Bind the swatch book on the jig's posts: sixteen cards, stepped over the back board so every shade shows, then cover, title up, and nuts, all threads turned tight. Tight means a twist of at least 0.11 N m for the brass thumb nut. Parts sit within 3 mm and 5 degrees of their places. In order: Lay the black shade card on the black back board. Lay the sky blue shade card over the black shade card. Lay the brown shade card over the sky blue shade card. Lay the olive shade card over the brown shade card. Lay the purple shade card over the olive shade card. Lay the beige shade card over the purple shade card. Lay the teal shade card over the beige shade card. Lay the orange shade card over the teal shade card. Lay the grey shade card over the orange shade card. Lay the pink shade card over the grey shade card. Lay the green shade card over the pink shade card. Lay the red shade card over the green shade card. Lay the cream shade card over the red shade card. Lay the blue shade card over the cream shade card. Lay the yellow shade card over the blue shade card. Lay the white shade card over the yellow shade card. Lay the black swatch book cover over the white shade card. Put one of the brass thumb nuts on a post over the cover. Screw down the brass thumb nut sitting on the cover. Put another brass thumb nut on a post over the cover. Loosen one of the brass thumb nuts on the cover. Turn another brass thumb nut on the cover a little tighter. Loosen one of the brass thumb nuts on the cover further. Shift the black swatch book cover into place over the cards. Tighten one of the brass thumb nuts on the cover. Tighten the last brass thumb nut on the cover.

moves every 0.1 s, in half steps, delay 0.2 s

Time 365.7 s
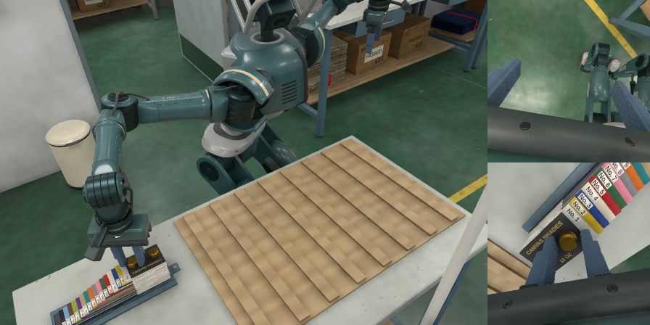C540 R434676375500600501400500497030e420625449 L610648579500600501454500411110e586627641

R502500501500500500470
hold
hold
hold
R500500500500508500500
R500500500499550502500e501500498
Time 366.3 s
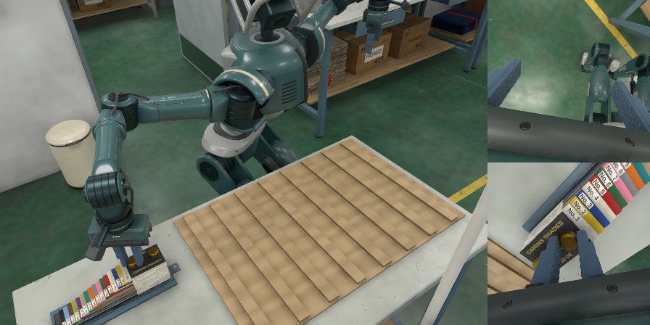C540 R434676375500600501400500497021e420625449 L610648579500600501454500411110e586627641

R500500500497594501500
R500500500497616501500
R500500500497622501500e503486499
R498500499497624501500
R498498499497624501500
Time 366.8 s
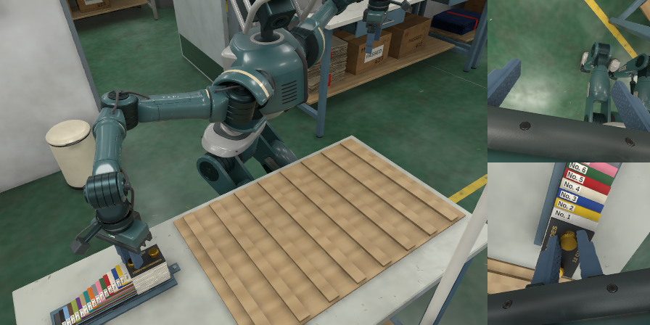C540 R434676375500600501420499561021e420623449 L610648579500600501454500411110e586627641

R498498499496622500500e503484503
R500498500496622500500
R500498500496622500500e504486502
R500500500497622501500
R500500500496622500500
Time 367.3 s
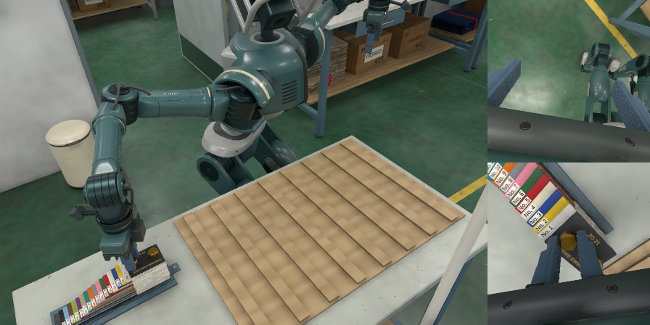C540 R434676375500600501510499600021e421619449 L610648579500600501454500411110e586627641

R500498500496620500500e505478502
R500498500497622501500
R500498500497624503500e507480499
R500498500497622503500
R500498500497622501500
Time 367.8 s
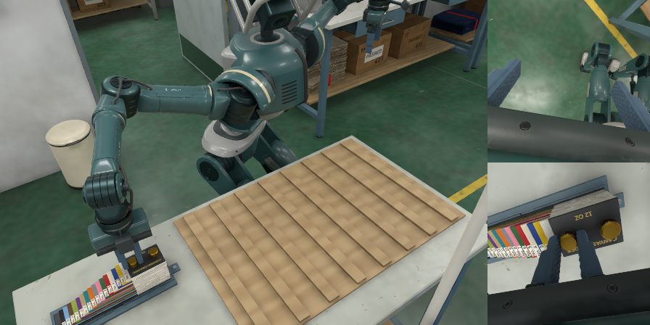C540 R434677375501600501594499535021e423614449 L610648579500600501454501411110e586627641

R500498500497622501500
R500498500497622501500e512474497
R500498500497624501500
R500498500497622501500
R500498500497622501500
